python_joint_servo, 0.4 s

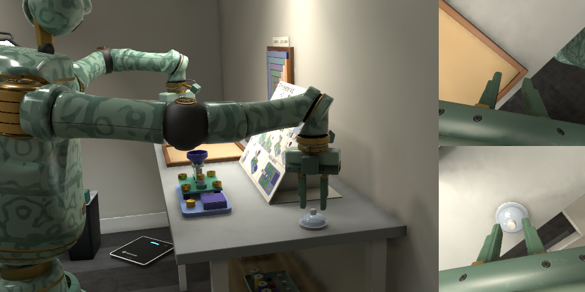R joints 95 23 -80 47 115 -110 0, 674 -248 51, -1 -1 -100, 86 -51 0, 32. L joints 138 72 -123 118 131 -103 13, 443 353 130, 1 0 -100, -89 -46 -1, 34. Torso joints 224. Base. Camera 324 -1183 414, 15 96 -22, 98 -17 -5
right.servo_j([1.661, 0.398, -1.388, 0.822, 2.008, -1.926, -0.003])
right.gripper.move(0.032)
left.servo_j([2.402, 1.250, -2.142, 2.067, 2.281, -1.789, 0.224])
left.gripper.move(0.034)
torso.move(0.224)
base.move(0.000, 0.000, 0.000)

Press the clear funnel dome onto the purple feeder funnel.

right.servo_j([1.643, 0.396, -1.386, 0.815, 1.986, -1.900, -0.021])
